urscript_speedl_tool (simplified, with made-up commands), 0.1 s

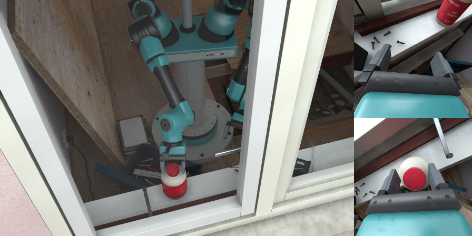R -93 1392 942, -3 85 -52, -100 -1 5, 66. L 169 1456 1125, -38 43 -82, -90 1 43, 94. Camera 1549, -4 76 65, 100 6 0

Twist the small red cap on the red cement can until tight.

right: speedl(in_tool([0.001, -0.004, -0.002, 0.46, 0.01, -0.78]), a=5)
right: rq_move(76)
left: speedl(in_tool([0.000, 0.000, 0.000, 0.00, 0.00, 0.00]), a=5)
left: rq_move(0)
